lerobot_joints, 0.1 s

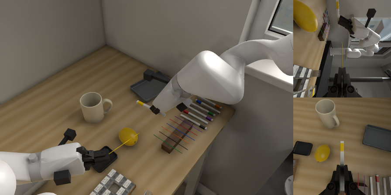R joints -25 -2 50 139 -14 13 23, 531 -110 921, 48 13 -87, 27 -96 0, 9. L joints -4 44 -1 95 63 112 -54, 501 136 914, -49 -87 0, 0 0 100, 1. Camera 146 289 1511, 53 -48 -70, -66 -75 2
{"right_j1.pos": -25.2, "right_j2.pos": -2.1, "right_j3.pos": 50.0, "right_j4.pos": 139.2, "right_j5.pos": -14.4, "right_j6.pos": 12.9, "right_j7.pos": 22.9, "right_grip.pos": 10, "left_j1.pos": -4.1, "left_j2.pos": 43.8, "left_j3.pos": -0.7, "left_j4.pos": 94.7, "left_j5.pos": 63.2, "left_j6.pos": 112.0, "left_j7.pos": -54.2, "left_grip.pos": 1}

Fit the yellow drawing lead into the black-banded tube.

{"right_j1.pos": -26.7, "right_j2.pos": 1.3, "right_j3.pos": 52.1, "right_j4.pos": 134.6, "right_j5.pos": -34.8, "right_j6.pos": 20.2, "right_j7.pos": 52.5, "right_grip.pos": 0, "left_j1.pos": -4.1, "left_j2.pos": 43.8, "left_j3.pos": -0.7, "left_j4.pos": 94.7, "left_j5.pos": 63.2, "left_j6.pos": 112.0, "left_j7.pos": -54.2, "left_grip.pos": 0}
